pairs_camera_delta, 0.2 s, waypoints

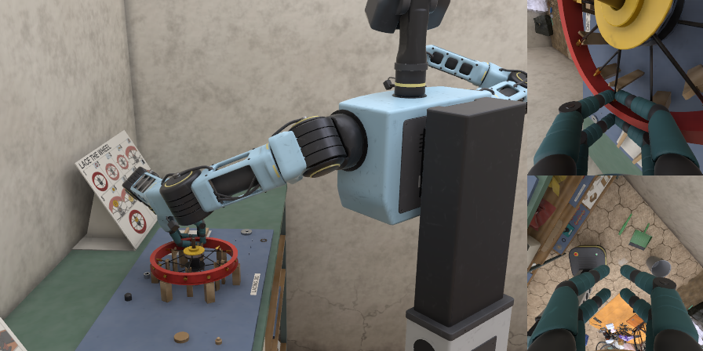R 409 -138 1589, 2 95 30, 80 -19 56, 13, tips 19 -14 131, 19 15 131, -19 15 131, -19 -14 131. L -172 168 1477, 60 66 45, -76 65 6, 0, tips 19 7 129, 19 -8 129, -19 -5 129, -19 5 129. Base. Camera 683, -2 -95 -30

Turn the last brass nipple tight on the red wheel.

R: position x=+0 y=+0 z=+0 thumb thumb_x=+0 thumb_y=+1 thumb_z=+0 index index_x=+0 index_y=+0 index_z=+0 middle middle_x=+0 middle_y=-1 middle_z=+0 | L: position x=-2 y=+2 z=+0 rotation rx=-1.5 ry=+0.2 rz=-8.8 grip=+1 thumb thumb_x=+0 thumb_y=-12 thumb_z=-6 index index_x=+0 index_y=+21 index_z=-12 middle middle_x=+0 middle_y=+18 middle_z=-11 ring ring_x=+0 ring_y=-18 ring_z=-11 | base forward=+0 left=+0 turn_left=+0.0
